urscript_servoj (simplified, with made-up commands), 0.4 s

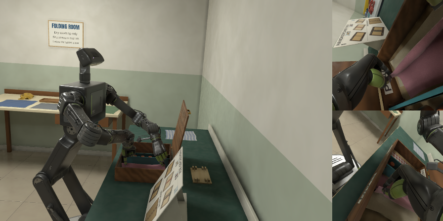R joints 71 44 -100 116 89 -44 -38, 319 -57 72, 0 0 -100, -22 98 0, 0, tips 14 32 125, 18 45 124, 6 45 64, -10 43 57, -21 42 52. L joints 48 20 -65 90 40 -53 -24, 535 -15 73, 43 10 -90, -22 97 0, 0, tips 13 -38 123, 17 -51 124, 7 -45 63, -10 -43 56, -22 -41 51. Torso joints 474. Base. Camera 856 -1579 777, -20 95 -23, 97 22 6
right: servoj([1.2331, 0.7633, -1.7459, 2.0203, 1.5516, -0.7666, -0.6716])
right: rq_move(255)
right: set_thumb([0.014, 0.032, 0.125])
right: set_index([0.018, 0.045, 0.124])
right: set_middle([0.006, 0.045, 0.064])
right: set_ring([-0.010, 0.043, 0.057])
right: set_little([-0.021, 0.042, 0.052])
left: servoj([0.8458, 0.3571, -1.1377, 1.5736, 0.7055, -0.9231, -0.4198])
left: rq_move(255)
left: set_thumb([0.013, -0.038, 0.123])
left: set_index([0.017, -0.051, 0.124])
left: set_middle([0.007, -0.045, 0.063])
left: set_ring([-0.010, -0.043, 0.056])
left: set_little([-0.022, -0.041, 0.051])
set_torso([0.474])
set_base([0.000, 0.000, 0.0000])

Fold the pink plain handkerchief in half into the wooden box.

right: servoj([1.1854, 0.8260, -1.7460, 1.9714, 1.6069, -0.7545, -0.8233])
right: set_thumb([0.015, 0.041, 0.122])
right: set_index([0.019, 0.039, 0.121])
right: set_middle([0.006, 0.045, 0.063])
right: set_little([-0.022, 0.041, 0.051])
left: servoj([0.8361, 0.2607, -1.1595, 1.4531, 0.6587, -0.8763, -0.4221])
left: set_thumb([0.017, -0.051, 0.119])
left: set_index([0.019, -0.040, 0.120])
left: set_middle([0.007, -0.044, 0.063])
left: set_ring([-0.011, -0.042, 0.056])
left: set_little([-0.021, -0.041, 0.052])
set_base([0.000, 0.000, -0.0001])
